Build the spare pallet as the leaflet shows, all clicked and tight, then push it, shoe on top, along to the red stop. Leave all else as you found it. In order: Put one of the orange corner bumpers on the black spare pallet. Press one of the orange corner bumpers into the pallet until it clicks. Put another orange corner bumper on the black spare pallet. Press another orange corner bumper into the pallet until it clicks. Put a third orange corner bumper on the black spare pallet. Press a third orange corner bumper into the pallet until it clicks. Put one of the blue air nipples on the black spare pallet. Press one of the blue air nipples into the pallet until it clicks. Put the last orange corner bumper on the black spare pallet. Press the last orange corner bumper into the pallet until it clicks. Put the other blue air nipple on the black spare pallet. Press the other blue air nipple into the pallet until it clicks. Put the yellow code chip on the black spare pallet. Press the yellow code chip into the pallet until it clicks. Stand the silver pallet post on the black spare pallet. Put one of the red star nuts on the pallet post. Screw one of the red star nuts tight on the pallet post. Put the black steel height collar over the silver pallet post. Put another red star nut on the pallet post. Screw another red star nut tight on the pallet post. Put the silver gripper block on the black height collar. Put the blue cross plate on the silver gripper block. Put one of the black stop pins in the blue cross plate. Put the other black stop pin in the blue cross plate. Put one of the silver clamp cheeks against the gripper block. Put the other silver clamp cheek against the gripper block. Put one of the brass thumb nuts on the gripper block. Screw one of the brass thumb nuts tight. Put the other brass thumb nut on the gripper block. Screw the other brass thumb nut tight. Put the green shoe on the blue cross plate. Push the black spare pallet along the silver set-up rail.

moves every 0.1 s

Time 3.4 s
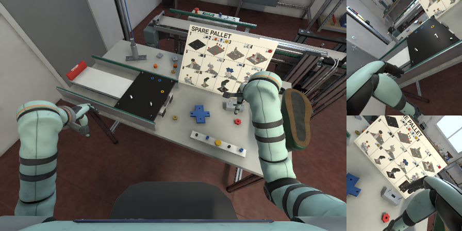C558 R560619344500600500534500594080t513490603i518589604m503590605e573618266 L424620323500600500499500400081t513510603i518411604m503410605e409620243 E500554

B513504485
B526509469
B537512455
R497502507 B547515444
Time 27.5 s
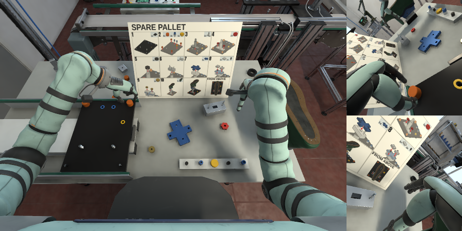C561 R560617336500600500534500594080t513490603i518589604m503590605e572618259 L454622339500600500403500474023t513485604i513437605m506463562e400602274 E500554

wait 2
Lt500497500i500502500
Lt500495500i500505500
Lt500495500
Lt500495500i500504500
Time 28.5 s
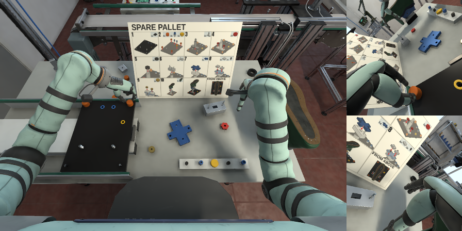C561 R560617336500600500534500594080t513490603i518589604m503590605e572618259 L455622339500600499403500474010t513476605i513445605m506463562e400601275 E500554

Lt500496500i500505500
Lt500496500i501505500
Lt500496500i501505500
Lt500496500
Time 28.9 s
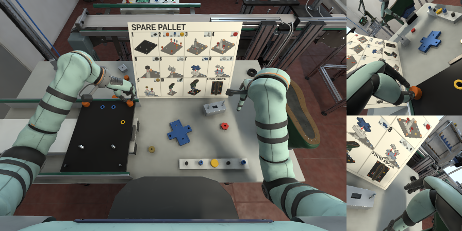C561 R560617336500600500534500594080t513490603i518589604m503590605e572618259 L455622339500600499403500474002t513472605i514451605m506463562e400601275 E500554

Lt500496499i500504499
Lt500499500i500501500
L500499499t500498499i500503499
L500502499t500497499m500500498
L500506499t499500500i500501500m500500501
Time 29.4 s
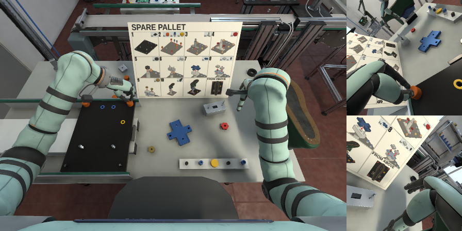C561 R560617336500600500534500594080t513490603i518589604m503590605e572618259 L454622339500600499403500474000t513468604i514454605m506463562e400602274 E500554

L500507499t500498500i500501500m500500499
L500507499i500501500m500500498
L500508499
Lm500500497
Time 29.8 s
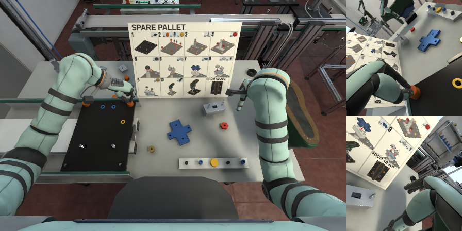C561 R560617337500600500534500594080t513490603i518589604m503590605e572618260 L454623339500600500403500474000t513468604i514456604m506463560e400602275 E500554

Lt500498500i500501500
hold
L500505499
L500495500
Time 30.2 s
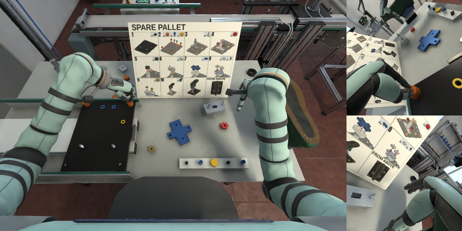C561 R560617337500600500534500594080t513490603i518589604m503590605e572618260 L454623339500600499403500474000t513467604i514456605m506463558e400602275 E500554

L499483503500498500500t500499500i500499500
L495470515501493500500t500504500i499495500m500500501e497487515
L491465527501489500500t500512501i499487501m500500503e501482522
L488471540500484500500t500517501i499483501m500500502e505480526
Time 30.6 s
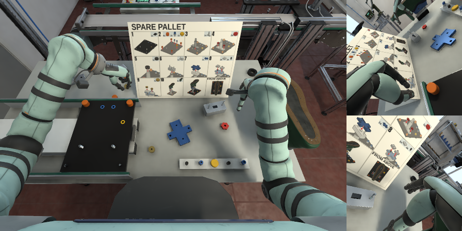C561 R560617336500600500534500594080t513490603i518589604m503590605e572618259 L452611348500600500408500462005t513473605i513448605m506463560e399596280 E500554

L485480549500481500500t500515500i499485500m500500502e511482526
L484492553501479500500m500500502
L484502553501477500500
L484514550501477501500i500499500
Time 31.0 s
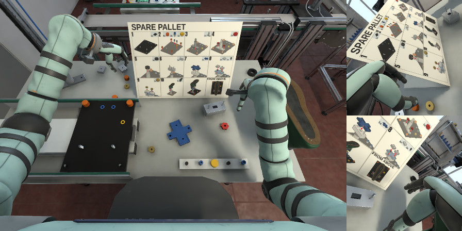C561 R560617336500600500534500594080t513490603i518589604m503590605e572618259 L445609369501600498422500437022t513484604i512437605m506463562e405589291 E500554

L486526545502478501500
L489538534502480501500
L492544523502483501500
L496540513502488501500
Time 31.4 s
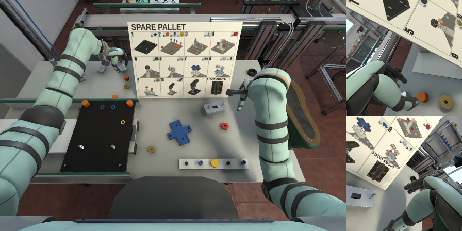C561 R560617336500600500534500594080t513490603i518589604m503590605e572618259 L440627386501600499446499416023t513485604i513436605m506463562e414588296 E500554

L498531505502492501500
L500517500
L500505498501499501500
hold
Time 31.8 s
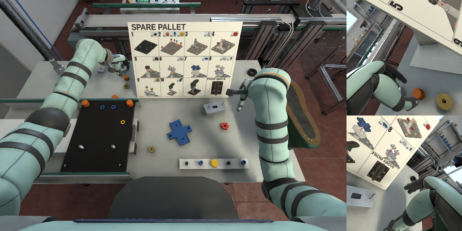C561 R560617336500600500534500594080t513490603i518589604m503590605e572618259 L440634387500600500450500413023t513485604i513436605m506463562e416591295 E500554

L500499499
hold
L500500499
L500508500
L500516500
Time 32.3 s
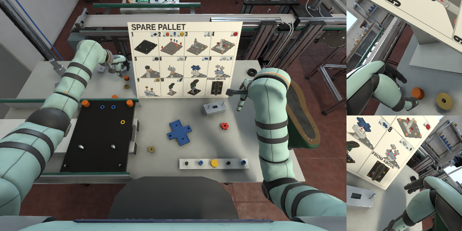C561 R560617336500600500534500594080t513490603i518589604m503590605e572618259 L440635387500600500450500413023t513485604i513436605m506463562e417591296 E500554

L500518500
L500516500
L500508499
hold
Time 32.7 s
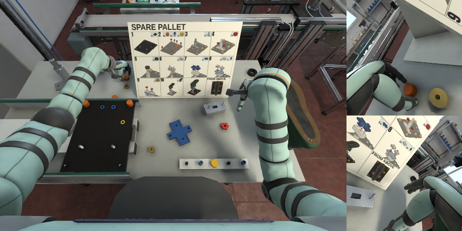C561 R560617336500600500534500594080t513490603i518589604m503590605e572618259 L439643387500600500450500413023t513485604i513436605m506463562e419591296 E500554

hold
Lt500497500i500502500
Lt500495500i500504500
Li500504500
Lt500496500i500504500
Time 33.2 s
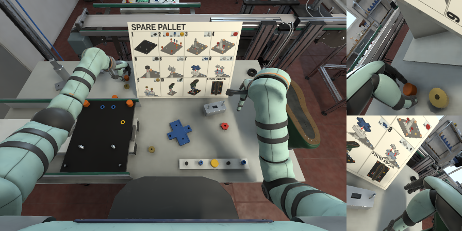C561 R560617336500600500534500594080t513490603i518589604m503590605e572618259 L439643387500600500450500413018t513481604i513440605m506463562e419591296 E500554

Lt500496500i500504500
Li500504500
Lt500497500i500504500
Lt500496500i500504500
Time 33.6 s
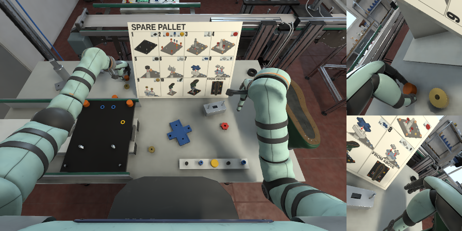C561 R560617336500600500534500594080t513490603i518589604m503590605e572618259 L439643387500600500450500413012t513478604i513444605m506463562e419591296 E500554

Lt500501500i500501500
Lt500496499i501504499
Lt501491498i502509498m500500497
Lt501488497i502511497
hold
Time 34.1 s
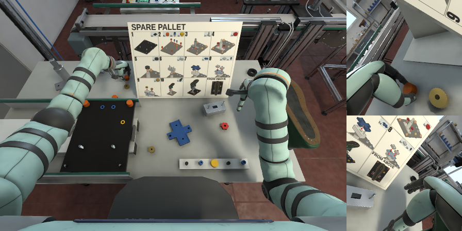C561 R560617336500600500534500594080t513490603i518589604m503590605e572618259 L439643387500600500450500413010t513477604i514445605m506463560e419591296 E500554

Lt501488497i501511497m500500497
hold
Lm500500497
Lm500500497
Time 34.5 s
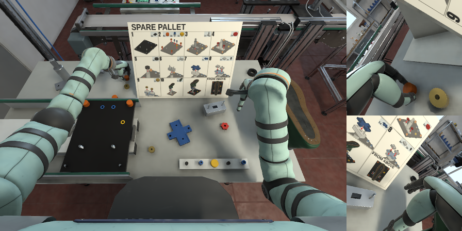C561 R560617336500600500534500594080t513490603i518589604m503590605e572618259 L439643387500600500450500413009t513476604i513446605m506463557e419591296 E500554

L500496499
L500486499
L500475498m500500498
L500469498
